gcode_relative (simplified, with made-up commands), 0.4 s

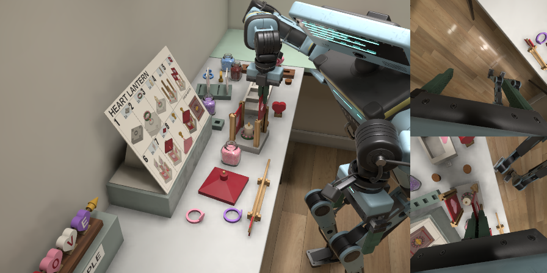R 388 -166 197, -1 0 -100, -80 60 1, 3. L 418 436 268, 0 0 -100, 0 -100 0, 110. Base. Camera 803 856 889, -16 -77 -61, -97 22 -3

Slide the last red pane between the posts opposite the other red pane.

T1 G91 G1 X-0.4 Y-0.5 Z-53.6 A0.0 B0.0 C0.0 S0.2
